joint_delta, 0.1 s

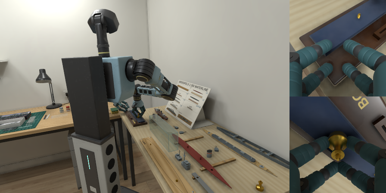R joints 52 16 -84 97 47 -88 -16, 391 17 41, 12 2 -99, -11 99 1, 17, tips 19 -16 130, 19 17 131, -19 5 126, -19 -5 126. L joints 15 42 -24 79 102 -69 3, 470 200 45, 12 -81 -57, -99 -15 0, 13, tips 19 15 131, 19 -15 131, -19 -15 131, -19 14 131. Torso joints 730. Base. Camera -670 -658 537, 83 48 -27, 49 -87 -6

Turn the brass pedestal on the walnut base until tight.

R442472563483442409847485t500529485i500458470m500472479r500527478 L502496498492498500494501t500500500i500500500m500489503r500500501
